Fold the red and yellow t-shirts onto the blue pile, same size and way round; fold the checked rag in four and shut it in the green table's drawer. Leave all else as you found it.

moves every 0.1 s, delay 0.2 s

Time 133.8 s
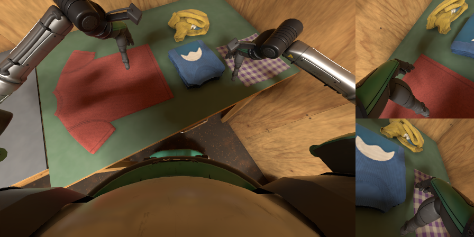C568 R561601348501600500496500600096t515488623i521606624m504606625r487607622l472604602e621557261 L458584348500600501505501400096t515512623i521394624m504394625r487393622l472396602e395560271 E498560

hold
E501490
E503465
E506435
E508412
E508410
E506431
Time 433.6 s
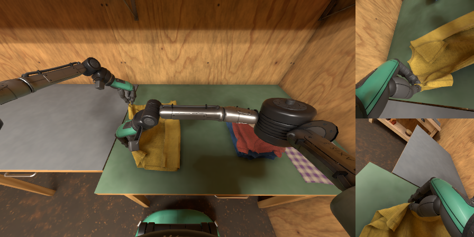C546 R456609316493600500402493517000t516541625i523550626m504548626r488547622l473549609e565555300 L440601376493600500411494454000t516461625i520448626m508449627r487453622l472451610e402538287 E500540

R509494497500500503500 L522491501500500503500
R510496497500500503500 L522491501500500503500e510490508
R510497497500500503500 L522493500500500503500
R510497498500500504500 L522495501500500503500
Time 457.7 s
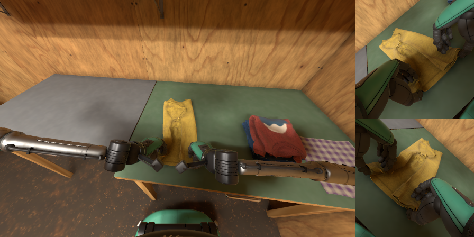C546 R519619304490599498486501599029t515525624i521569626m504569625r488569622l472570609e613565269 L485619308514599496463501407029t515475625i521430625m504430625r488431622l472429609e391536276 E500540

Rt500504500i500494500m500496501r500495500l500495500 Lt500496500i500504500m500503501r500505500l500505500
Rt500504500i500494500m500496501r500495500l500496500 L499502499t500496500i500504500m500503501r500506500l500505500
Rt500504500i500493499m500496500r500494500l500496500 Lt500495500i500504500m500504501r500506500l500506500
Rt500505500i500493499m499495500r500494500l500496500 Lt499495500i500505500m500504501r500506500l500506500
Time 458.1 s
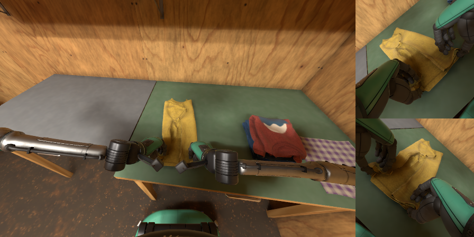C546 R519619304489599497485501599019t515529624i521562626m504564625r488562622l472563609e613565269 L485619308514599496463501407020t515470625i521435625m504435625r488437622l472435609e391536276 E500540

Rt500505500i500494500r500494500l500496500 Lt499495500i500505500m500505500r500506500l500506500
R500502499t499505500i500495500m500496500r500494500l500496500 Lt499494500i500505500m500505500r500506500l500506500
Rt499506500i500494500m500496501r500494500l501495500 Lt500494500i500505500m500505500r500506500l500506500
Rt499506500i500493499m500496501r500494500l501495500 Lt500494500i500506500r500506500l500506500
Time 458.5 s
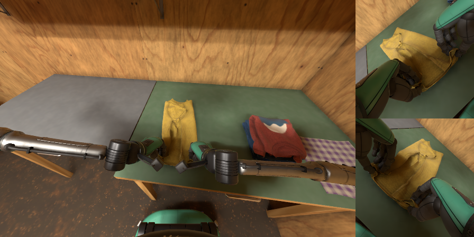C546 R519619304489599497485501599008t516534625i521555626m504559625r488555622l472558609e613565269 L485619308514599495463501407010t515465625i521439626m504439625r487444622l472442609e391536276 E500540

Rt500507499m500495500l500495500 Lt500492499i500506499m500504500r500505500l500505500
Rt500509499m500494500l500496500 Lt500492499i499508499m500504500
Rt500505498i500497499m500497499l500497500 Lt500494499i499506499m500504500
Rt501518494i499491497m500497498 Lt500497499i499503499m500505500
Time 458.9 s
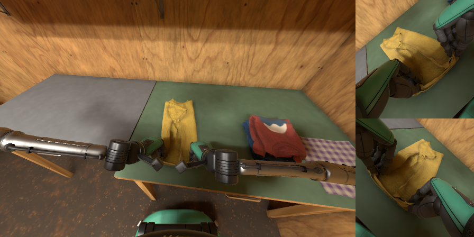C546 R519619304489599497485501599002t515536626i521551626m504555626r488548622l472552609e613565269 L485619308514599495463501407002t515461626i522443626m504444625r487452622l472450610e391536276 E500540

Rt503530488i498485494m501494497l500499500 Lm500506499
Rt504538482i497481491m501491496 Lt500489497i500508498m500502499
Lt502476491i499514495m500504497
Lt503466485i498520492m500507496
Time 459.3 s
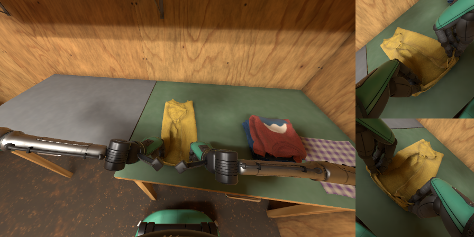C546 R519619304489599497485501599000t515536626i523550626m504553625r488547622l472549609e613565269 L485619308515599495463501407001t515462626i521444626m504447626r487453622l472451610e391536276 E500540

Lt504463483i498521491m500508496
Rt504536483
Li493519492
Li496521491
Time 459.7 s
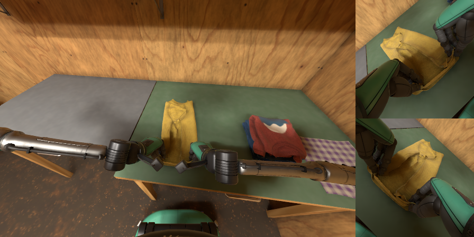C546 R519619304490599497485501599000t515538625i522551626m504553625r488547622l472549609e613565269 L485619308514599495463501407000t515456625i527447626m504448625r487453622l472451610e391536277 E500540

hold
hold
hold
R500498501 L499498500
R500493502 L499494502
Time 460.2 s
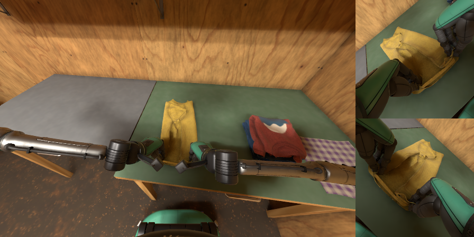C546 R519619304489599497485501599000t515538625i522551626m504553625r488547622l472549609e613565269 L485619308515599495463501407000t512456625i521445627m503448625r487453622l472451610e391536277 E500540

R500487504e501492505 L500489504
R501483506 L500484506
R501480508 L500481507
R500480509501499501500 L500480509501499500500
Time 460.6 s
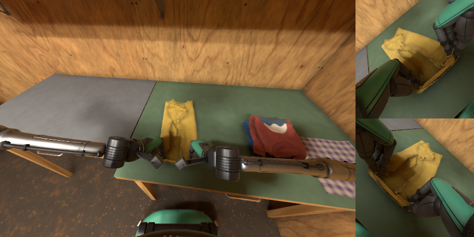C546 R519616305490599497486502599000t515538625i522551626m504553625r488547622l472549609e613564269 L485616309514599494463500407000t512456625i521445627m503448625r487453622l472451610e391535276 E500540

R500480512502499502500 L501481511
R501481514503499502500 L501482513502499500500e501487501
R502482516503499502500 L501482515502500499500
R502482517503499502500 L501482516502500499500
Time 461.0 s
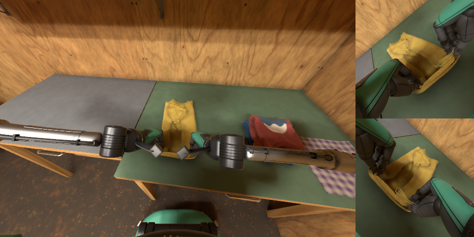C546 R519608309488599498485500599000t515538625i522551626m504553625r488547622l472549609e614560271 L485608313514599496464501407000t512456625i521445627m503448625r487453622l472451610e390531275 E500540

R501484517502500502500 L501483517502499499500
R500484517502499502500 L501484517502499499500
R501485517503499501500 L500485517502499499500
R502486518503499501500 L500486518503499499500
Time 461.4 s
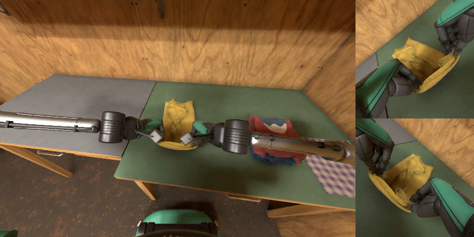C546 R520601316485599502484496599000t515538625i522551626m504553625r488547622l472549609e615557271 L485601320516599499465505406000t512456625i521445627m503448625r487453622l472451610e391527275 E500540

R501487519503499501500 L501487518503499499500
R501487520503500501500e499492505 L501487519503499499500
R501488519503500501500 L501488518503499499500
R501490517503499500500 L500490517
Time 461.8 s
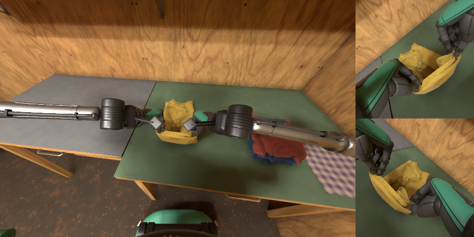C546 R520595324484599505482492598000t515538625i522551626m504553625r488547622l472549609e615555272 L486595327517598503466508406000t512456625i521445627m503448625r487453622l472451610e391525275 E500540

R500493514502499500500 L500493513502500499500e505494503
R500494511 L501494510e503494502
R500496506501500500500 L500497506e503499502
L500499502501499500500
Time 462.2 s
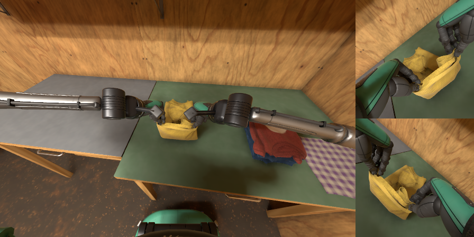C546 R520591331483598508482489598000t515538625i522551626m504553625r488547622l472549609e614552274 L486591334518598506467512406000t512456625i521445627m503448625r487453622l472451610e392523276 E500540

hold
L500499500500500500500
hold
hold
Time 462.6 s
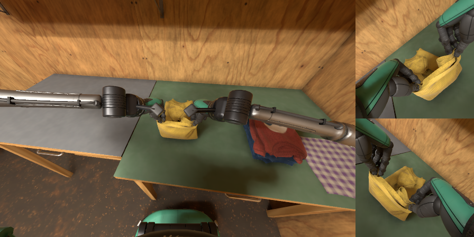C546 R520590332484598509482488598000t515538625i522551626m504553625r488547622l472549609e614552275 L486590335518598507468512406000t512456625i521445627m503448625r487453622l472451610e393522277 E500540

L500500499
hold
R501499502 L500498502
R501497507501500501500 L500496507501500500500
R501494514502499501500 L501494513502499500500
R501492520503499500500 L501493519502499499500
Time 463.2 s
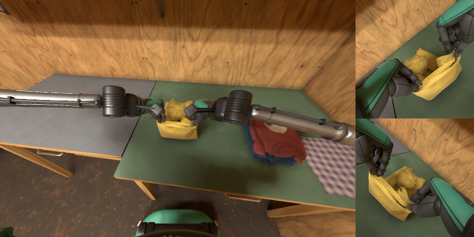C546 R520590332484598509482488598000t515538625i522551626m504553625r488547622l472549609e614552275 L486590335518598506467512406000t512456625i521445627m503448625r487453622l472451610e393522277 E500540

R501492524503499500500 L501493523503499499500
R500493526503499501500 L500493525504499499500
R501494527503499501500 L501494526504499499500e509497508
R501495528504499501500 L501495526503499499500
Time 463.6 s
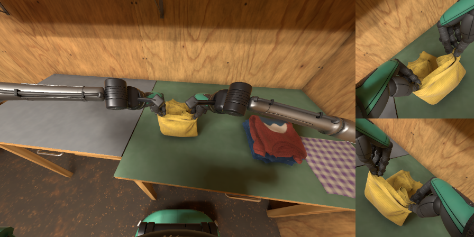C546 R521587340483598512481485597000t515538625i522551626m504553625r488547622l472549609e613552276 L486588342519598509469515406000t512456625i521445627m503448625r487453622l472451610e395521279 E500540

R501496528504499501500 L501496526503499499500
R502499528504499501500 L500499526504499498500
R502500528504499501500 L500500527505499498500
R501503527505499501500e494500506 L501503526504498499500
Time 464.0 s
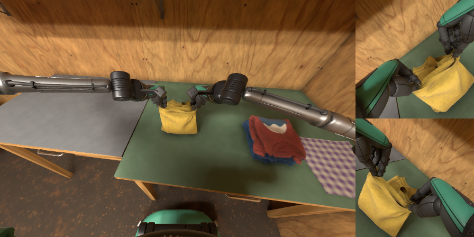C546 R521586352481597516479480596000t515538625i522551626m504553625r488547622l472549609e610552279 L487586353520597514470519407000t512456625i521445627m503448625r487453622l472451610e398521282 E500540

R501505527505500501500 L502505526504498499500
R502507527505500501500 L501508526505499499500e511506510
R502510527505499501500 L500509526505499498500e511509510
R501511527505499502500 L500511526505499498500
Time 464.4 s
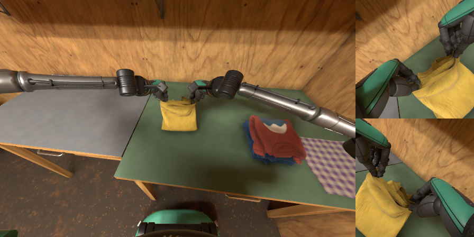C546 R521587363480596521478474594000t515538625i522551626m504553625r488547622l472549609e607552282 L487587364521596519472525407000t512456625i521445627m503448625r487453622l472451610e402524286 E500540

R501511527505499502500 L500512525505499498500
R501511526505499501500 L501512524505499499500
R502513525505499501500 L501512524504498499500
R501514524504499501500 L501513523504498499500
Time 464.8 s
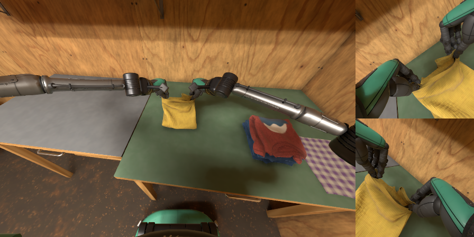C546 R522591375478594527477468592000t515538625i522552626m504553625r488547622l472549609e604555284 L487591375523594526473532409000t512456625i521445627m503448625r487453622l472451610e406528290 E500540

R501515524504499501500 L501515522504499499500
R501515523504499501500 L501516522505499499500
R501517523505499502500 L501517522505499499500
R501518522505500502500e485506507 L500518521504498498500
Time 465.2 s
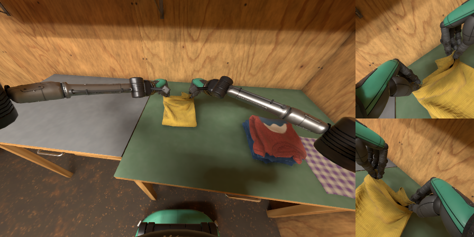C546 R522597385476592532476463590000t515539625i522552626m504553626r488547622l472549609e598558287 L488597385524592531476537410000t512456625i521445627m503448625r487453622l472451610e411535293 E500540

R501519522504500501500e484505507 L500518520504498498500
R501518521504499501500 L501519519504499499500
R501520520504499501500 L501519519505499499500
R501519518504500501500 L500518518504499499500
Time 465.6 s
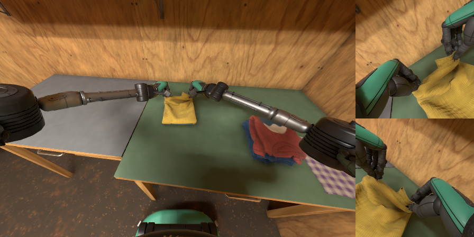C546 R523604395474589536476457587000t515539625i522552626m504553626r488547622l472549609e592560290 L488604394525590536478542412000t512456625i521445627m503448625r487453622l472451610e417544295 E500540

R500516515503500501500 L500517514503499499500
R500512511502500501500 L500513511503499500500
R501507507502500500500 L500509506
R501503503 L500503503
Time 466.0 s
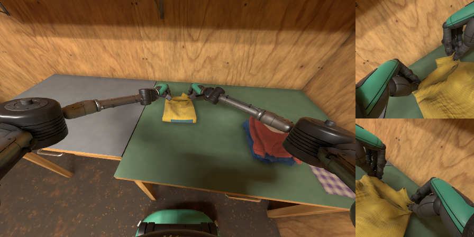C546 R523612402472587540475453585000t515539625i522552626m504553626r488547622l472549609e585563292 L488612402526588541479546414000t512456625i521445627m503448625r487453622l472451610e424553296 E500540

R500501501
hold
hold
hold
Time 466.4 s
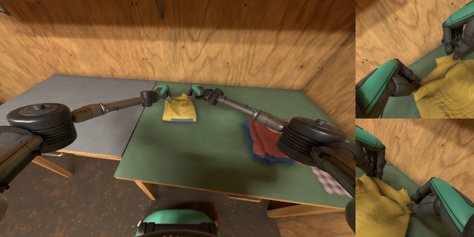C546 R523614405472587541475452584000t515539625i522552626m504553626r488547622l472549609e582564293 L488614404525587542480548414000t512456625i521445627m503448625r487453622l472451610e426556296 E500540

R500500501t504531485i497482492m500493496r500501500l500501500 L500500501t506472487i498519492m502505497r500498500l500498500
R500500502t502515493i499495497m500502498r499510501l499507501 L500500502t504490495i499507496m501497499r499490501l499492501
R500499503t501495498i499510500m500511499r500514500l499517501 L500500503t503511499i500492499m501489500r500486500l499485501
R500499503t500487499i499514500m500511500r500515500l500519500 L500499503t503517500i500489499m500488500r500485500l500485500
R500500503t500485500i498516500m500512501r501508499l501513499 L500499503t503520500i500487499m500487501r501492499
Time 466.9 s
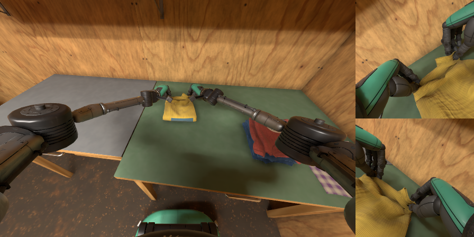C546 R523615405472587541475452584000t515539624i522553626m504555625r487553622l472553610e582564293 L488615404525587542480548415000t512456624i521444626m504445624r487447622l472446610e427556297 E500540

R500500503i499509499m500506501r500508499 L501500503t500513501i500492500m500494501r500492500l501493499
R500500503t500496500i500503499 L501500503t500507500i500498500r500495500
R500500503t500499501i500499500 L500500503t500504500
R501500503 L499500503l500499500
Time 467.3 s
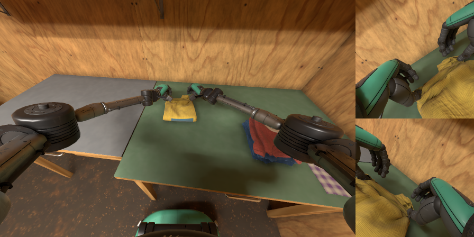C546 R523614406472587541475452584027t515526624i521568625m504568625r488566621l472569609e580562294 L488615406525587542480548415027t515474624i521431625m504432625r487434622l472432610e428556297 E500540

R500499503i500499500 L500500503
Rt500501500 Lt499500501
hold
Lt499499501
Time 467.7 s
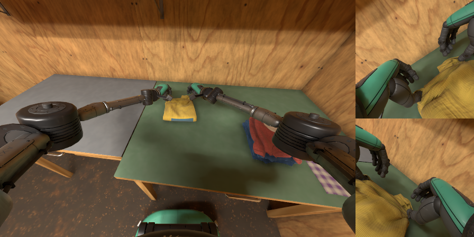C546 R523614408472587541475452584027t515526625i521567625m504568625r488568621l472570609e579561295 L488615407525587542480548414029t515477624i521433626m504432625r487432622l472431609e430556298 E500540

Lt500499500
Lt500498500
hold
R500500500
R500501499
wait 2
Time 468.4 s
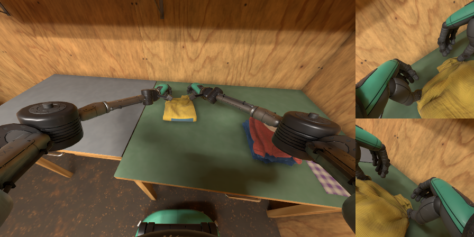C546 R523615408472587541475452584026t515526624i521567625m504568625r488568621l472570609e579561295 L488615407525587543480548415026t515474625i521433626m504432625r487432622l472431609e430556298 E500540

R500499500
hold
R500499502 L500499501
R500498504 L500498504
R499496506 L500496507
R500493508 L500493509
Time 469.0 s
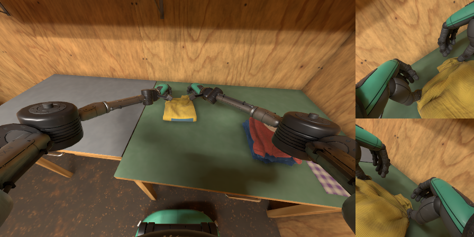C546 R523615408472587541475452584026t515526624i521567625m504568625r488568621l472570609e578561295 L488615407525587542480548414026t515474625i521433626m504432625r487432622l472431609e430556298 E500540

R501491508 L501491507
R501488505499500500500 L501488505499501500500
R500487502498501499500 L500488502498501500500
R500485500498501499500 L500485501498501500500
